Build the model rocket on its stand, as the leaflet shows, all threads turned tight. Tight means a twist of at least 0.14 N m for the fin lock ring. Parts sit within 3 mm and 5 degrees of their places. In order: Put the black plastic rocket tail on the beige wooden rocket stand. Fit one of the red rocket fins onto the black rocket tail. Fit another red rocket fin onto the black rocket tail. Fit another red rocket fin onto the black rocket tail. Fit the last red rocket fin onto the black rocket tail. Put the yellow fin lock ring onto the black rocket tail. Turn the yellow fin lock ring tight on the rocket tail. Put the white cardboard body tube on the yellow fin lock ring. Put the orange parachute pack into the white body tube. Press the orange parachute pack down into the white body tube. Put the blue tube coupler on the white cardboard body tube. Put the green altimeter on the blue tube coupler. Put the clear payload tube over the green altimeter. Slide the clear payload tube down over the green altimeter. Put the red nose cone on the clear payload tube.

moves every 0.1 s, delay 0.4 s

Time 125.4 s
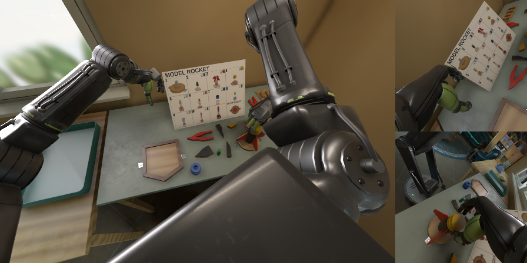C557 R566634346500600500421500439052t515513624i524581625m506580625r490540566l478539559e537532344 L459601360501600499469500405062t515492625i524415626m507415626r490460566l478461560e410562273

R500499498500450499500
R500498499500450500500
R500498499500449500500
R500498499500449500500
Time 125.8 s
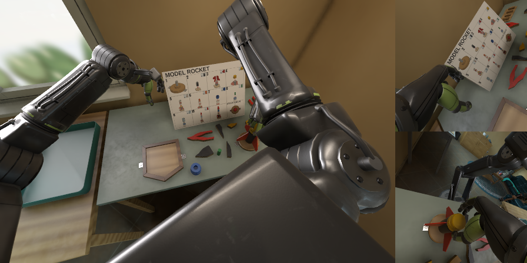C556 R566634346500600500487500401052t515513624i524581625m506580625r490540566l479539559e522534342 L459601360501600499469500405062t515492625i524415626m507415626r490460566l478461560e410562273

R500499499500449499500
R501499499500450499500e487487488
R500499499500450499500
R499499500501449500500
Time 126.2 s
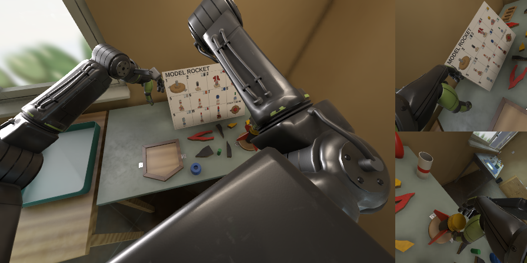C556 R567634346500600500560500420052t515513624i524581625m506580625r490540566l479539559e507531335 L459601360501600499469500405062t515492625i524415626m507415626r490460566l478461560e411562273

R499499499501449501500
R499499499500450501500e510502507
R500499500501450500500e516508513
R501498501502449499500e518516516
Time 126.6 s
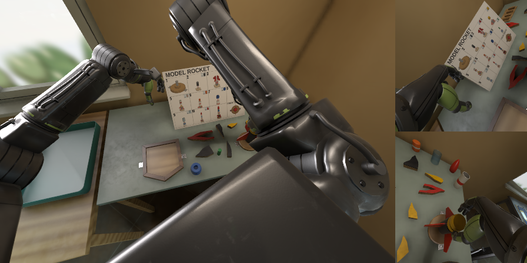C556 R567634346500600499599499484052t515513624i524581625m506580625r490540566l479539559e500526330 L460601360501600499469500405062t515492625i524415626m507415626r490460566l478461560e411562273

R500499500501449500500e521523518
R499499499501449500500e523528518
R500499499501449500500
R500498499501449501500e525533515
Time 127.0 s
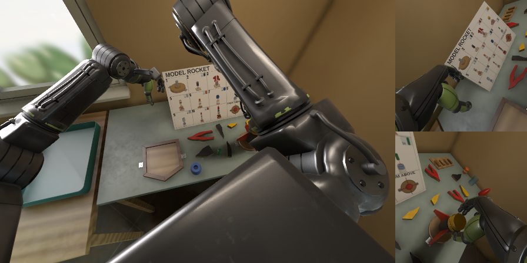C556 R567634346500600499582501558052t515513624i524581625m506580625r490540566l479539559e503527332 L460601360501600499469500405062t515492625i524415626m507415626r490460566l478461560e411562273

R500498499500448501500
R501499499500450500500e521530508
R502499499501456500500
R501498499501464501500
